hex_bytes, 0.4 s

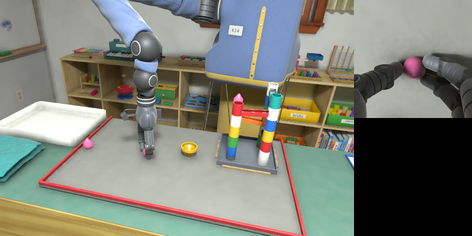R -92 510 770, 0 100 0, -25 0 97, 26, tips 0 -26 177, 15 23 178, -15 22 178. Base. Camera 548, 1 44 90, 100 -3 0

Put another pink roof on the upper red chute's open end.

79A7E469E800800800F288008F77AD8007807CC80073A7C4800800800
